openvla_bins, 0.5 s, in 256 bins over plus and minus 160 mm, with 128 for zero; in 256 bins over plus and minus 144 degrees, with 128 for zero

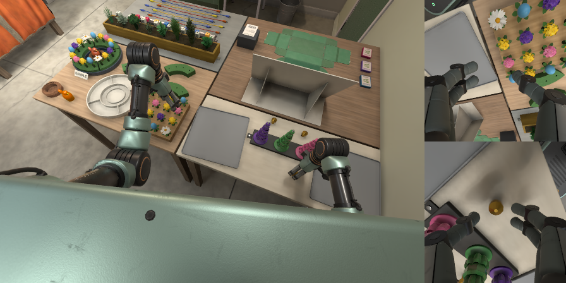R 376 124 774, 0 43 90, -82 52 -25, 45, tips 0 -32 145, 12 31 147, -12 31 146. L -177 -160 729, 8 36 93, -74 -60 30, 50, tips 0 34 146, 12 -33 147, -12 -33 147. Base. Camera 815, 0 -44 -90

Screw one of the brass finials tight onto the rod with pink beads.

129 138 149 128 128 128 55 128 134 128 128 122 128 128 123 128 128 128 128 128 128 128 101 128 128 128 128 128 128 128 128 128 128 128 128
